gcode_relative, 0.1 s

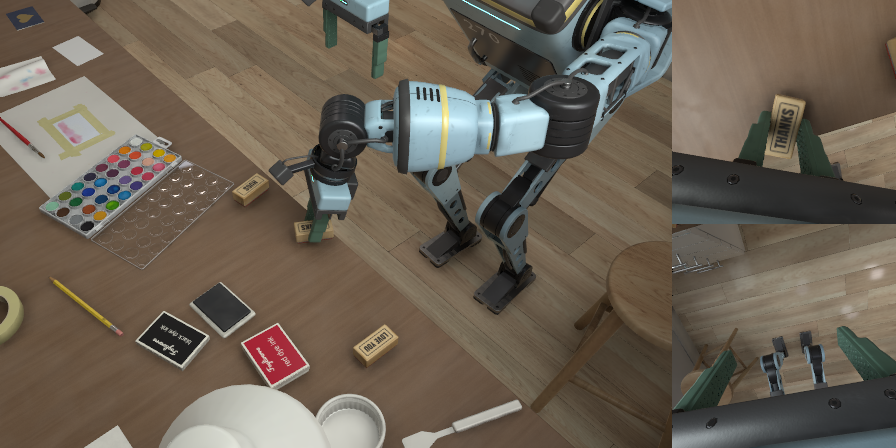R 497 -37 187, 0 0 -100, 0 -100 0, 110. L 709 111 23, 20 -12 -97, -49 -87 1, 29. Camera 1155 691 820, -44 -52 -73, -76 65 0

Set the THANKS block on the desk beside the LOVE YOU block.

T2 G91 G1 X0.5 Y2.2 Z11.0 A0.1 B0.0 C0.4 S0.0
